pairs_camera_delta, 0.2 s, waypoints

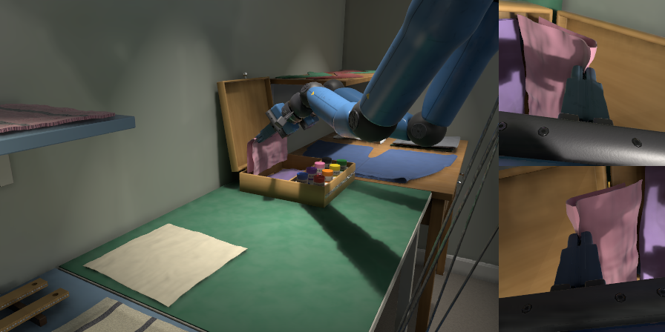R 122 -128 1367, -66 50 57, 54 83 -10, 2. L 37 -90 1232, -66 50 56, -54 -83 11, 2. Base. Camera 426, -1 -96 -27

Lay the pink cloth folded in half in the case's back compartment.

R: position x=-6 y=+6 z=+18 rotation rx=-1.1 ry=+0.4 rz=-1.2 grip=-1 | L: position x=-7 y=+6 z=+19 rotation rx=-1.5 ry=+0.8 rz=-2.9 grip=-2 | base forward=+0 left=+0 turn_left=+0.0
